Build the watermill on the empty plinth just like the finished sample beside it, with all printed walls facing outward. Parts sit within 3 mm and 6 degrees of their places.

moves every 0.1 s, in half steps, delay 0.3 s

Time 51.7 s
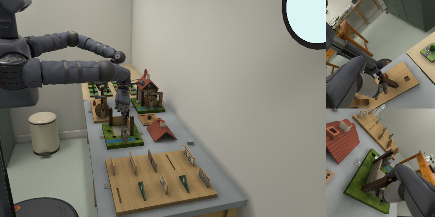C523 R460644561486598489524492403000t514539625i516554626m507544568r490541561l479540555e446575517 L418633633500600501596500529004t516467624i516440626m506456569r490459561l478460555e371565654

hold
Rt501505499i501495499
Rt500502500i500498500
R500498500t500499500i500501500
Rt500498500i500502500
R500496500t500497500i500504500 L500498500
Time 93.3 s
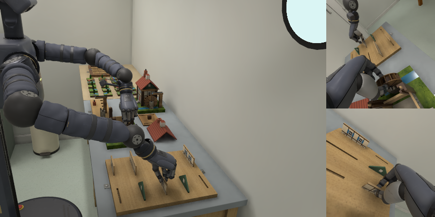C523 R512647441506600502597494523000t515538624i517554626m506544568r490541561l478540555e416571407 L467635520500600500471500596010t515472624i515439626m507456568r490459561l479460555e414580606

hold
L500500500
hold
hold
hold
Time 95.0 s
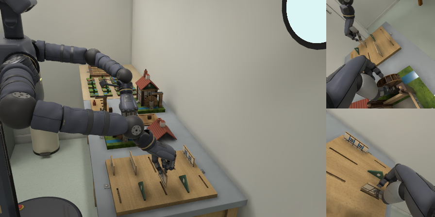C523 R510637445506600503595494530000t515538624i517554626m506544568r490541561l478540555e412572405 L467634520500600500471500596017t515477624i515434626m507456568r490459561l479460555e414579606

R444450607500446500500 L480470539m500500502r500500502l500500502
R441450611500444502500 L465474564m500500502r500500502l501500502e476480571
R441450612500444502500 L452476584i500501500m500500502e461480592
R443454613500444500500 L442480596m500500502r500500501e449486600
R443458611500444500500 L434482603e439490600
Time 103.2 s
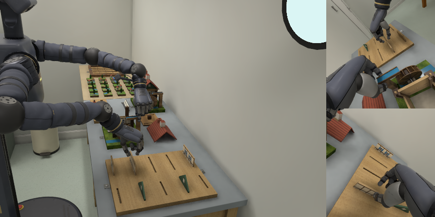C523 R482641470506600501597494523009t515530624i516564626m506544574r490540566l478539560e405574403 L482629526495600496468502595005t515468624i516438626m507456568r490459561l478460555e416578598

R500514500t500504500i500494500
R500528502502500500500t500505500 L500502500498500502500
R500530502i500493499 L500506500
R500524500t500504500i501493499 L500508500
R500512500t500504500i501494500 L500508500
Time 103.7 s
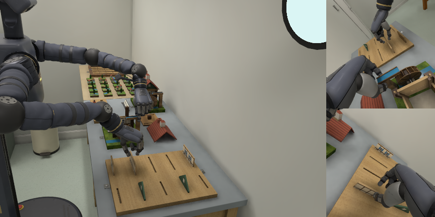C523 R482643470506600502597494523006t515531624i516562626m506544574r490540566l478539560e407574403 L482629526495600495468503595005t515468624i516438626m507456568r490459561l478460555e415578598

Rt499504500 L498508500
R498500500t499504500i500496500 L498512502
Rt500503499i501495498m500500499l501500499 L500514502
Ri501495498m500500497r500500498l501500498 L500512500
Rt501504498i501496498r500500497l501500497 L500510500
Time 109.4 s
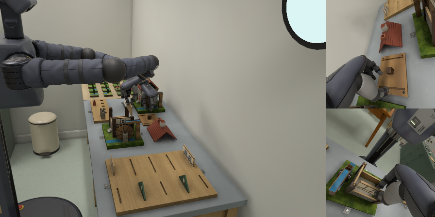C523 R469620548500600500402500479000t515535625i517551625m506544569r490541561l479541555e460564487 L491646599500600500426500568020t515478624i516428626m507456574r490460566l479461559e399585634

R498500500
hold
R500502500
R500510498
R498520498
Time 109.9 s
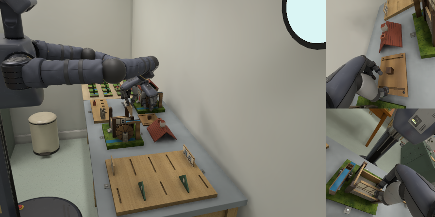C523 R469621548500600500402500479000t515535625i517551625m506544569r490541561l479541555e460564487 L491646599500600500426500568020t515478624i516428626m507456574r490460566l479461559e399585634

R498532498e500508500
R500540500
R500534500
R500524500
R500514500
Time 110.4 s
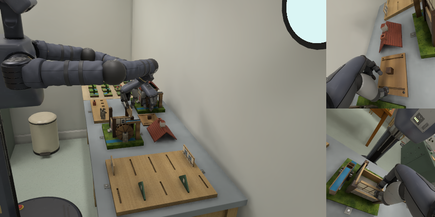C523 R469626547500600500402500479000t515535625i517551625m506544569r490541561l479541555e460567487 L491646599500600500426500568020t515478624i516428626m507456574r490460566l479461559e399585634

R498510500
R498506500
R500502500
hold
hold
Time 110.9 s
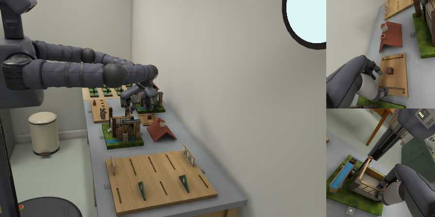C523 R468632547500600500402500479000t515535625i517551625m506544569r490541561l479541555e460569487 L491646599500600500426500568020t515478624i516428626m507456574r490460566l479461559e399585634

Rt501505499i500500499r500500499
R500498500t500502500r500500499
R500496500t500499500i500501500r500500501
R500494500t500498500i500503501r500500501
R500488500t500497499i499505501
R498482500t500497499i499506501
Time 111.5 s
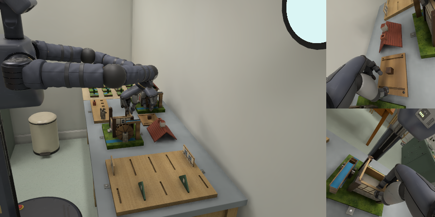C523 R469631547500600500402500479000t515534625i517550625m506544569r490541561l479541555e461569487 L491646599500600500426500568020t515478624i516428626m507456574r490460566l479461559e399585634

R498476500t500492500i498515501m500500502r500500502l500500502
R500474498500502500500t500495500i498516501m500500504l500499503
R500476488500514500500t500499500i499510499m500500504r500500502
R497480473500528502500t500503500i500502499r500500502l501499502e501484453
R497484456502546502500i500499499m500500502r500500502l500500501e498484420
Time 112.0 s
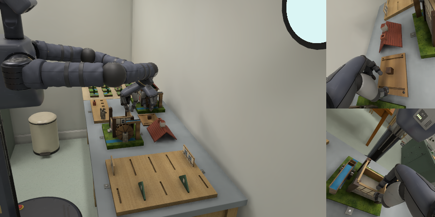C523 R468627547500600500402501479008t515528624i516559627m506544570r490540563l478540556e460567486 L491646599500600500426500568020t515478624i516428626m507456574r490460566l479461559e399585634

R495488442502560500500r500500502l500500501
R495492432500570502500
R494496427500576502500
R494502427502578502500e454498366
R494504429502578502500e443494376
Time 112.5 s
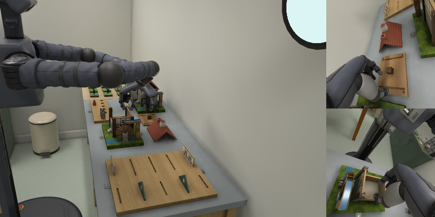C523 R468622537500600501402500519009t515529625i515564625m506544574r490540566l478539559e459565463 L491646599500600500427500568020t515478624i516428626m507456574r490460566l479461559e399585634

R494506429502578502500
R494508427502576500500
R494510427500576500500
R492514427500578502500
R494514427502578500500
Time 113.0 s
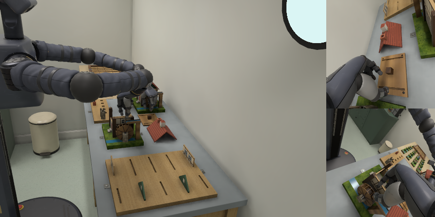C523 R467623517499600502442498581009t515529624i515564625m506544574r490540566l478539559e442566428 L491646599500600500426500568020t515478624i516428626m507456574r490460566l479461559e399585634

R494516429502578500500
R492518429502578500500
R494518427502578500500
R494518427500578500500
R494520429500578500500
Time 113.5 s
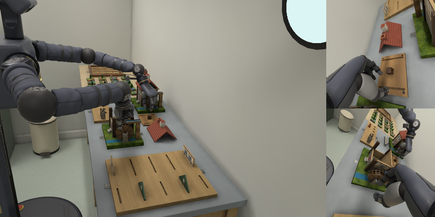C523 R465627497501600504512496599009t515529624i515564625m506544574r490540566l478539559e414571406 L491646599500600500427500568020t515478624i516428626m507456574r490460566l479461559e399585634

R494522429500578500500e414516481
R493522431500576500500e425520487
R497520436500572498500e440514492
R497522442500564498500e456516497
R498520457500548498500
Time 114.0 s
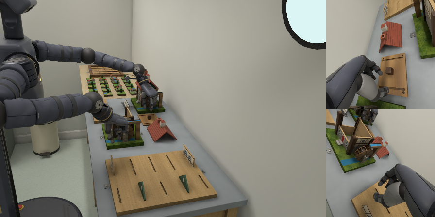C523 R463633477503600503576495564009t515529624i515564625m506544574r490540566l478539559e390576399 L491646599500600500426500568020t515478624i516428626m507456574r490460566l479461559e399585634

R498520471500532500500
R499520485498516500500
R501518496498506500500
hold
R500502500
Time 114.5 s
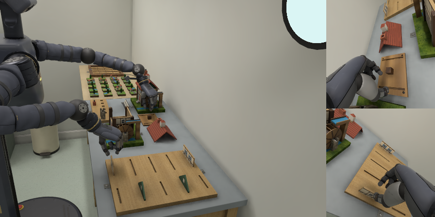C523 R462639464506600502597494523009t515529624i515564625m506544574r490540566l478539559e382578398 L491646599500600500427500568020t515478624i516428626m507456574r490460566l479461559e399585634

hold
hold
R500516500t500505500i500495500
R500530500502498500500
R500530500t500505500i501495500
R498524500t500505500i501495500
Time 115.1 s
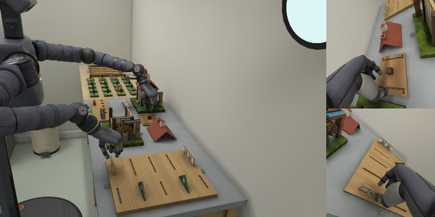C523 R463641464506600501597494522009t515529624i515564625m506544574r490540566l478539559e384578399 L491646599500600500427500568020t515478624i516428626m507456574r490460566l479461559e399585634

Rt500505500i501495500
Rt500505500i500495500
R500500502t500505500i500495500
Rt500502499i500497499
R500500500t501504498i501495498m500500498r500500498l501500499
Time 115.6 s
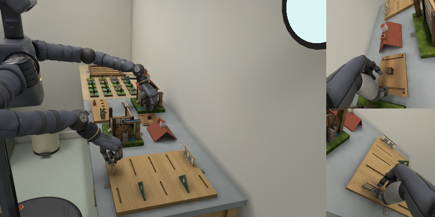C523 R463647464506600502597494523000t515537625i516556626m506544574r490540566l478539559e385578399 L491646599500600500426500568020t515478624i516428626m507456574r490460566l479461559e399585634

R500498500i501495497m500500497r500500497l501500498
R500492500t501509498i501494498m500500497e502488498
R500482500m500500497r500500497l500500498
R500470500m500500497l500500498
R502460502500502500500
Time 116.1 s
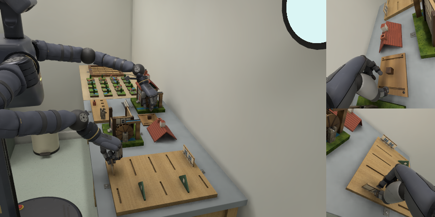C523 R463647464506600502597494523000t515537625i516553626m506544572r490540564l479539558e385577399 L491646599500600500426500568020t515478624i516428626m507456574r490460566l479461559e399585634

R511452516498508500500
R523446537498516500500
R536444564500528500500
R540442586500538500500
R533442599500544500500
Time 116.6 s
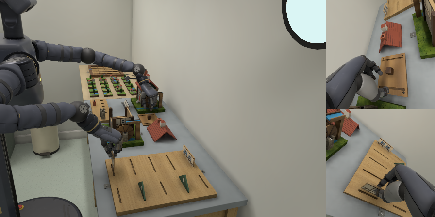C523 R464637467506600501598494519000t515539625i516555626m506544569r490540561l479540556e390576399 L490646599500600500427500568020t515478624i516428626m507456574r490460566l479461559e399585634

R522446604500548500500e678436599
R507450607500552500500
R496450611498554500500
R482456619500556502500e622434676
R472462621500556502500e586418691
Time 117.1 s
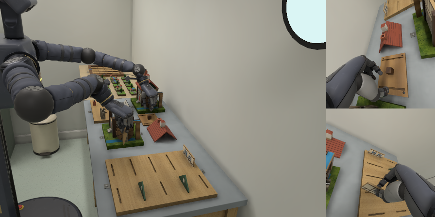C523 R472621491506600500598494480000t515539625i516555626m506544569r490540561l479540556e435562421 L491646599500600500426500568020t515478624i516428626m507456574r490460566l479461559e399585634

R464470619500556500500e547402691
R458476616500556500500e511402688
R457484614500556500500e484414680
R459492614500556500500e467436673
R466502609500552502500e468476649
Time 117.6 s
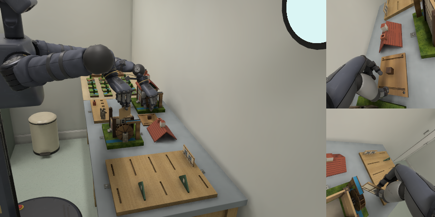C523 R466611523505600497574494433000t515539625i516555626m506544569r490540561l479540556e454539472 L491646599500600500426500568020t515478624i516428626m507456574r490460566l479461559e399585634

R474510601502548502500
R482518580502540500500e483528593
R490526557500528500500e479518571
R496526532500516500500e485510546
R498522512
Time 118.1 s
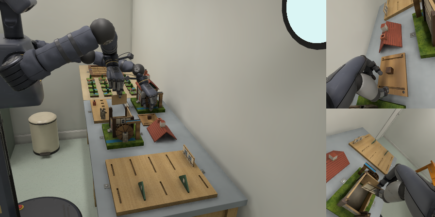C523 R456611553502600494532494406000t515539625i516555626m506544569r490540561l479540556e447535510 L491646599500600500426500568020t515478624i516428626m507456574r490460566l479461559e399585634

R500514500502500500500
hold
R500502498
hold
hold
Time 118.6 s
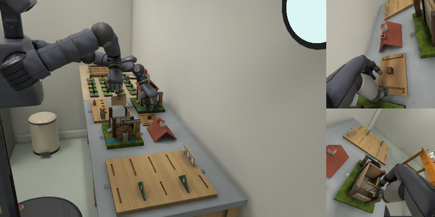C523 R455616559502600494522494403000t515539625i516555626m506544569r490540561l479540556e445537516 L491646599500600500426500568020t515478624i516428626m507456574r490460566l479461559e399585634

R500500502502500500500
R500502502504498501500
R500504500504498501500
R500506500
R498508500
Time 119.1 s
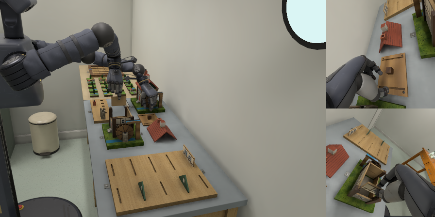C523 R455617559502600495523495403000t515539625i516555626m506544569r490540561l479540556e445537515 L491646599500600500426500568020t515478624i516428626m507456574r490460566l479461559e399585634

R498508500
R500508500
R500508500
R500506500
R500506500
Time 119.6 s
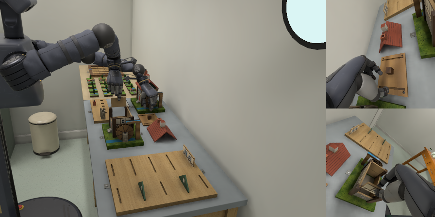C523 R455619559501600496523496403000t515539625i516555626m506544569r490540561l479540556e446538515 L491646599500600500426500568020t515478624i516428626m507456574r490460566l479461559e399585634

R500506500
hold
hold
R500502500
R500510498500500502500
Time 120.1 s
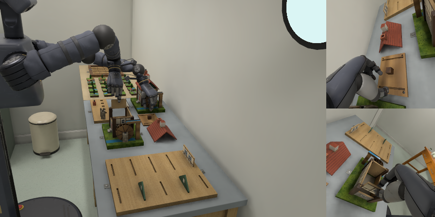C523 R455621559501600496523496403000t515539625i516555626m506544569r490540561l479540556e446539516 L491646599500600500426500568020t515478624i516428626m507456574r490460566l479461559e399585634

R500520498
R502534498e500512510
R500540500500502500500e494510517
R498534500e495508513
R500522500e498508508
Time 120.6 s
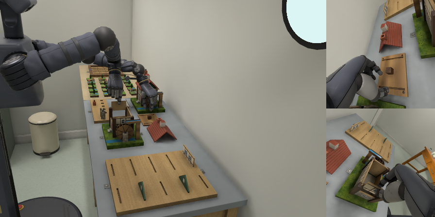C523 R455625559500600496523496403000t515539625i516555626m506544569r490540561l479540556e447541517 L491646599500600500426500568020t515478624i516428626m507456574r490460566l479461559e399585634

R500514500e499506504
R498510500e499504504
R498506500e500500502
R500502500
hold
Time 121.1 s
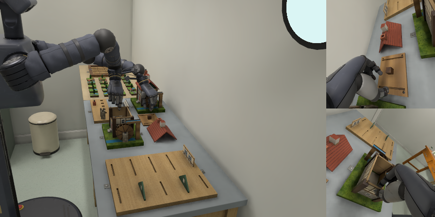C523 R455631559500600496522496403000t515539625i516555626m506544569r490540561l479540556e446543519 L491646599500600500426500568020t515478624i516428626m507456574r490460566l479461559e399585634

hold
Rt500505499i501493498r500501499
R500498500t500502500i500498500
R500496500t500499500i500501500r500499500
R500494500t500498500i500502500r500499501
R500488500t501497500i500503500
R498480500t500496500i499504500e502494490
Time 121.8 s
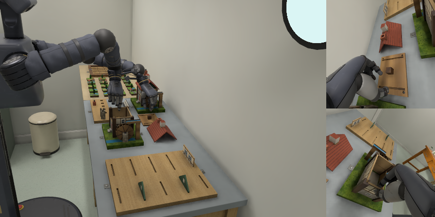C523 R455631559500600496522496403000t514538625i516555627m506544569r490541561l479540556e446543519 L491646599500600500426500568020t515478624i516428626m507456574r490460566l479461559e399585634

R498474500t500492499i499509499m500500502r500500502l500500502e505494487
R503472496500498500500t500494499i499507499e505492485
R515476487500492500500m500500502r500500502
R532482472500482500500i500501500m500500502r500500502l500500502
R554488454500472500500m500500502
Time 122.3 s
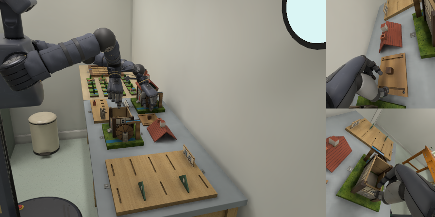C523 R455627559500600496523496403005t515532625i515561626m506544570r490540563l479539556e447541517 L491646599500600500427500568020t515478624i516428626m507456574r490460566l479461559e399585634

R570494439500462500500m500500502r500500502
R579498430500456500500m500500502e528498410
R586500426498454498500l501500501e526504401
R589506424498452498500e519506396
R589508424500450500500e520530380
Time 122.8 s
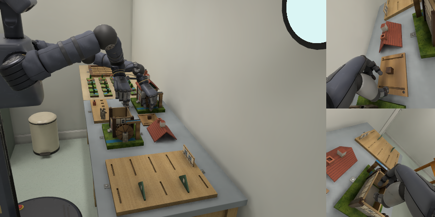C523 R469623548501600497546497412009t515530624i515564626m507544573r490540565l478539559e452538500 L491646599500600500426500568020t515478624i516428626m507456574r490460566l479461559e399585634

R587510424500452500500e518550371
R589514422500452498500e506552377
R589516422500452498500e494550380
R589516424500452498500e483544391
R589518424501452496500
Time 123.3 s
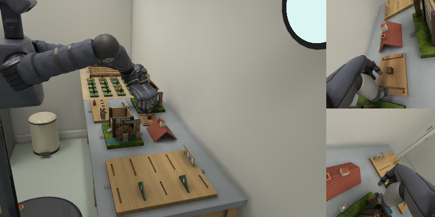C523 R493625527503600497581496442009t515530624i515564626m507544574r490540566l479539560e456546468 L491646599500600500426500568020t515478624i516428626m507456574r490460566l479461559e399585634

R589520424501452496500e474542415
R591522424502452498500e475544430
R591524424502452498500e480536449
R584526429502456498500e486524469
R573526439502460498500
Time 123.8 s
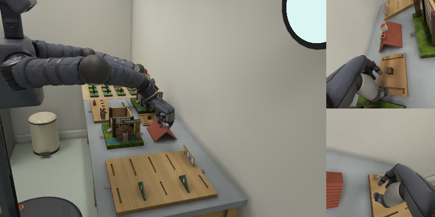C523 R518630506505600499599495484009t515530624i515564626m507544574r490540566l479539560e451558443 L491646599500600500426500568020t515478624i516428626m507456574r490460566l479461559e399585634

R556526454500470498500
R538526471500480498500
R521522488502490498500
R507518497
R500510500
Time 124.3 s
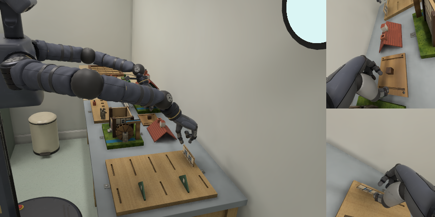C523 R537637489505600501598495520009t515530624i515564626m507544574r490540566l479539560e450564439 L491646599500600500426500568020t515478624i516428626m507456574r490460566l479461559e399585634

hold
hold
R500516502t500505500i500495500
R500530502
R500530502i500494500
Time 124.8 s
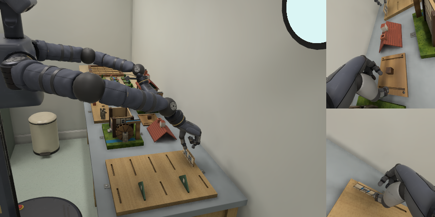C523 R539641488506600502597494523009t515530624i515564626m507544574r490540566l479539560e450566440 L491646599500600500426500568020t515478624i516428626m507456574r490460566l479461559e399585634

R500522500500500498500t500504500i501494500
R498512500t500504500i501494500
Rt500504500i501494500
Rt500504500i501495499
Rt500502500
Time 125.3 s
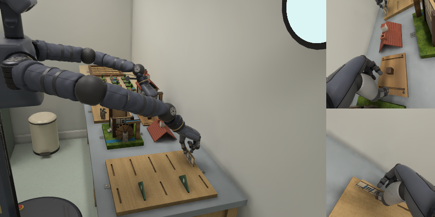C523 R539647488506600502597493523000t515535624i516557626m507544574r490540566l479539560e451569441 L491646599500600500427500568020t515478624i516428626m507456574r490460566l479461559e399585634

Rt501504498i501495498m500500498r500501498l500500498
R500498500m500500497r500500497
R500490500t501506498i501494498m500500497l500500497
R500482500t500506499m500500497r500500497
R500472500e498484498
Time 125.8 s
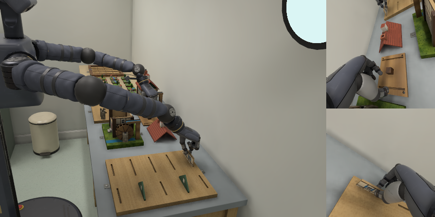C523 R539647488506600502597493523000t515537624i517553626m507544573r491540565l479539559e451569441 L491646599500600500426500568020t515478624i516428626m507456574r490460566l479461559e399585634

R495464503m500500498l500501498e497478495
R481458513r499501499
R461454523
R435450538
R414448550
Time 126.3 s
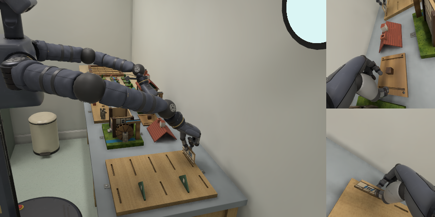C523 R538640489506600502597493523000t515537625i517553626m507544569r491540562l479540556e449564439 L491646599500600500426500568020t515478624i516428626m507456574r490460566l479461559e399585634

R400446559
R393446564500500502500e483476482
R391450566e491474494
R391452566e497474504
R391456566e504474513 L500500500
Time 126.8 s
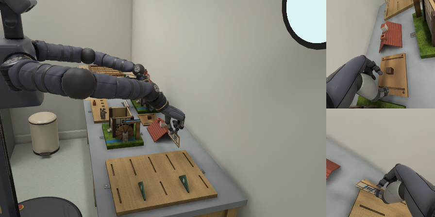C523 R517626501507600502597493523000t515537625i517553626m507544569r490541561l479541555e443558431 L491646599500600500426500568020t515478624i516428626m507456574r490460566l479461559e399585634

R391460566e511472527
R390466568e517468536
R390472568
R390480568t502506498
R391490566
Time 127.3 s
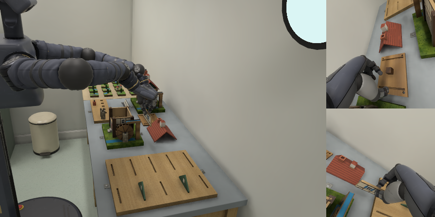C523 R487614519507600502597493522000t515537625i517553626m507544569r490541561l479541555e445551435 L491646599500600500426500568020t515478624i516428626m507456574r490460566l479461559e399585634

R400500559e529466588
R412506552e525470591
R433512540e519484575
R456516528
R479518514
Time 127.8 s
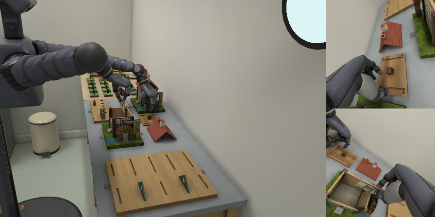C523 R458610536507600502597493522000t516538624i517553626m507544569r490541561l479541555e452542457 L491646599500600500427500568020t515478624i516428626m507456574r490460566l479461559e399585634

R493520503
R500518498
R500514498
hold
hold
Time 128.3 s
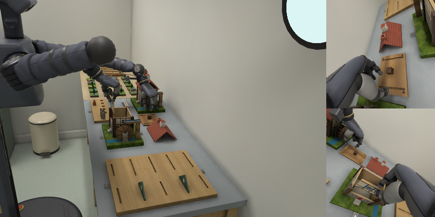C523 R449615541506600502597494523000t516538624i517553626m507544569r490541561l479541555e455543465 L491646599500600500427500568020t515478624i516428626m507456574r490460566l479461559e399585634

hold
R502506502498502502500
R504510503
R502510502
R500510500
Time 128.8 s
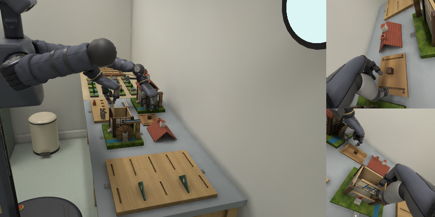C523 R450617541505600501597495522000t516538624i517553626m507544569r490541561l479541555e455544466 L491646599500600500426500568020t515478624i516428626m507456574r490460566l479461559e399585634

R498508500
R498508500
R500508500
R500506500
R500504500
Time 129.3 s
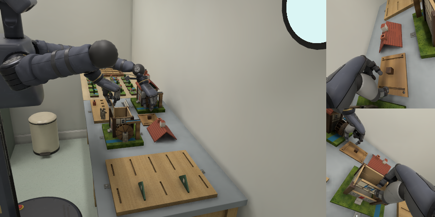C523 R450620542505600501597495522000t516538624i517553626m507544569r490541561l479541555e456546467 L491646599500600500426500568020t515478624i516428626m507456574r490460566l479461559e399585634

hold
hold
hold
R498508500
R498520500
R498534498e503514515
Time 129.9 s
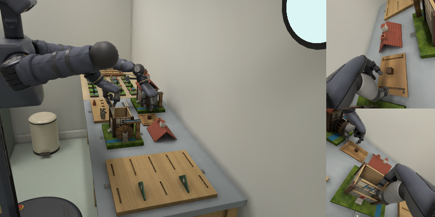C523 R450621542505600501597495522000t516538624i517553626m507544569r490541561l479541555e456547467 L491646599500600500426500568020t515478624i516428626m507456574r490460566l479461559e399585634

R500540500
R500534500
R500524500
R500516500
R500510500
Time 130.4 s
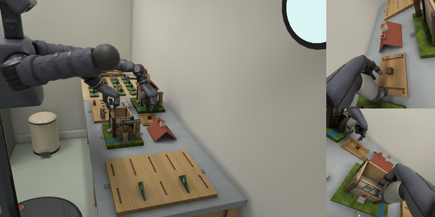C523 R450628541505600500597495522000t516538624i517553626m507544569r490541561l479541555e458551470 L491646599500600500426500568020t515478624i516428626m507456574r490460566l479461559e399585634

R498506500
hold
hold
hold
R500498500t500503499i500497499 L500486500
